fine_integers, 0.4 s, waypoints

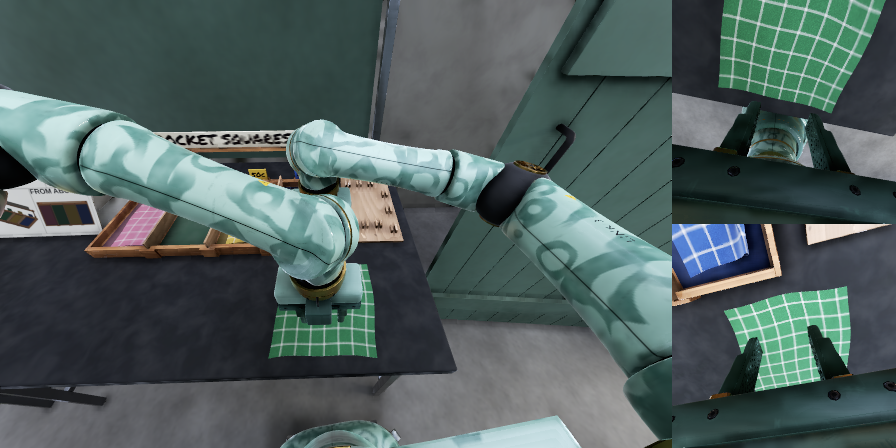R 486 -27 933, 2 -1 -100, -10 -99 1, 50. L 320 -10 932, 0 0 -100, -12 -99 0, 50. Base. Head -8 47. Camera 168 -11 1315, 68 -9 -73, -14 -99 0
48596,-2698,93283,31301,-1573,246,5027,31965,-955,93183,-31354,1820,15,5006,0,0,0,-1391,8195

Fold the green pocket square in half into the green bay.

48068,-2906,81389,31217,-2376,268,5027,31550,-595,81312,-31310,2693,31,5005,-6,-8,0,-1408,8192
